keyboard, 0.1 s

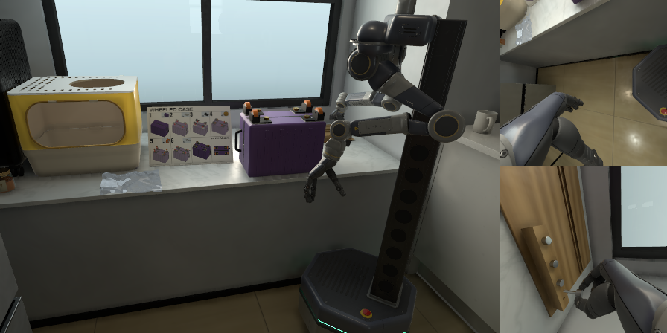R 578 606 2014, 57 78 27, -49 6 87, 4, tips 15 32 124, 16 59 126, 7 44 69, -10 41 61, -22 40 55. L 284 579 1050, 25 86 -44, 80 -44 -41, 96, tips 15 12 123, 21 -106 124, 4 -106 125, -13 -107 122, -28 -104 102. Base. Camera 1392, 1 41 91, 100 -3 0

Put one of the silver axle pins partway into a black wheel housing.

R> a22 r9 s16 k3 q4 x4
